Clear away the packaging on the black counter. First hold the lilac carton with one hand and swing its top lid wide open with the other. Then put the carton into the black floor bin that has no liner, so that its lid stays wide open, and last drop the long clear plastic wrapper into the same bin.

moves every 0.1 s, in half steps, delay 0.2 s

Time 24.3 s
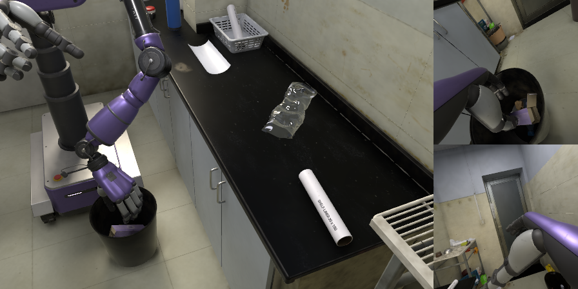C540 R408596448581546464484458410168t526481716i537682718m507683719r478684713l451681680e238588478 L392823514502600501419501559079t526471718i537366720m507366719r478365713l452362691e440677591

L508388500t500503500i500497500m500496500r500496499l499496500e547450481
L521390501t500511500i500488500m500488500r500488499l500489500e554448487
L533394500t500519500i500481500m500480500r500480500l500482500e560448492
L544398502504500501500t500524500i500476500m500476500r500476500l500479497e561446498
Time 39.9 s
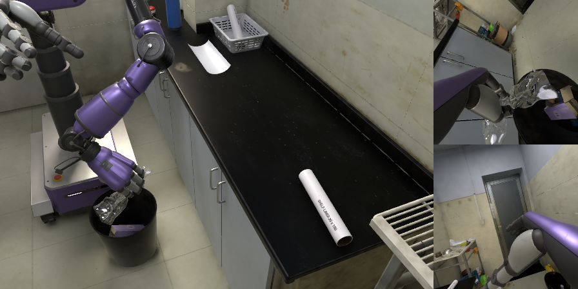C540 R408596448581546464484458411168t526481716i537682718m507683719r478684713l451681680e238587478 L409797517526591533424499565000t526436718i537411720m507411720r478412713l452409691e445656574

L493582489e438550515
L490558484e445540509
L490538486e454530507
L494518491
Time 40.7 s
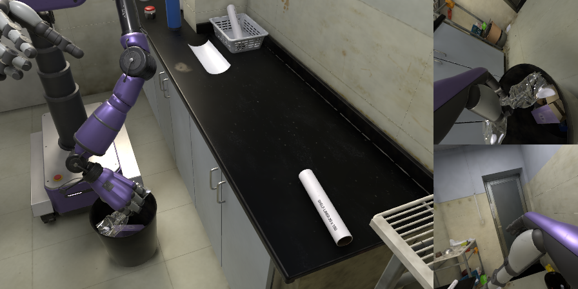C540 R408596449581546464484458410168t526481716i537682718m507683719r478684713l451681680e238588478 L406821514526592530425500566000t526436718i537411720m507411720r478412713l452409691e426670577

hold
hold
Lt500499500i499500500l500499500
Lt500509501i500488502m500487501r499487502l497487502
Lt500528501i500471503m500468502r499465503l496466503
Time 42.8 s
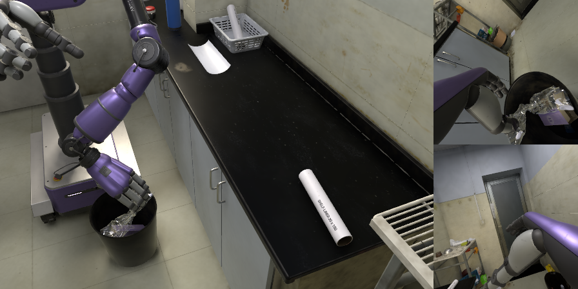C540 R408596449581547464484458410168t526481716i537682718m507683719r478684713l451681680e238588478 L406800514526593527425502566095t526479718i536357719m507358719r478356713l452353691e440660575

L502428501e513470487
L500448500e503480487
L500472500
hold
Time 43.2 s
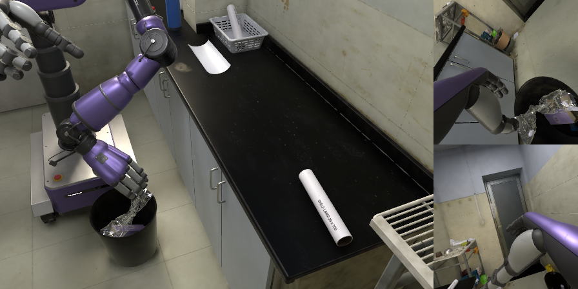C540 R408596449581546464484458410168t526481716i537682718m507683719r478684713l451681680e238587478 L406783514525593527425501566095t526479718i536357719m507358719r478356713l452353691e449651573

hold
hold
hold
L500498502
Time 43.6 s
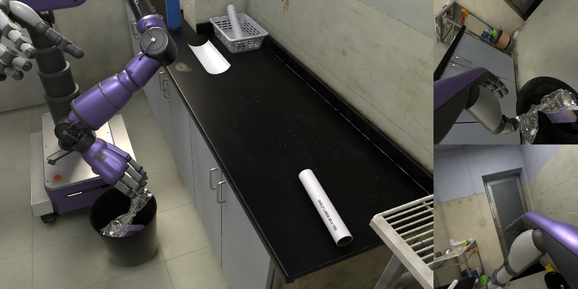C540 R408596448581546464484458410168t526481716i537682718m507683719r478684713l451681680e238588478 L406781514526592529425500566095t526479718i536357719m507358719r478356713l452353691e449650572

L502498501
hold
hold
hold
hold
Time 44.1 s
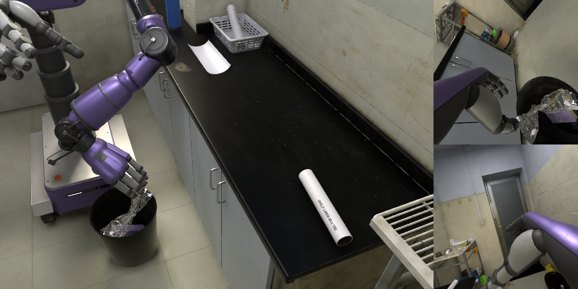C540 R408596448581546464484458410168t526481716i537682718m507683719r478684713l451681680e238588478 L407781514526592529425500566095t526479718i536357719m507358719r478356713l452353691e449649572

hold
hold
hold
hold
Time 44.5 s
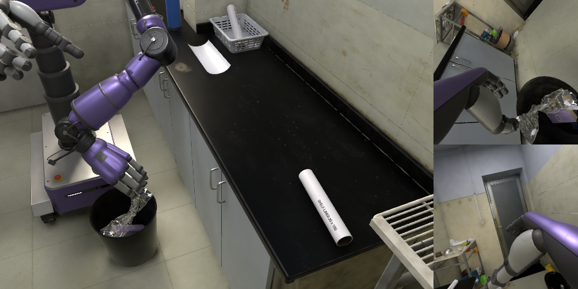C540 R408596448581546464484458410168t526481716i537682718m507683719r478684713l451681680e238588478 L407781514526592529425500566095t526479718i536357719m507358719r478356713l452353691e449649572

hold
hold
hold
hold
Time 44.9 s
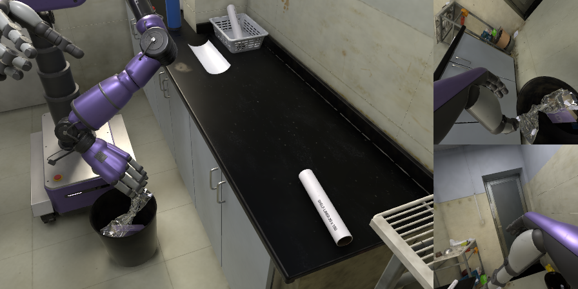C540 R408596448581546464484458410168t526481716i537682718m507683719r478684713l451681680e238588478 L407781514526592529425500566095t526479718i536357719m507358719r478356713l452353691e449649572

done
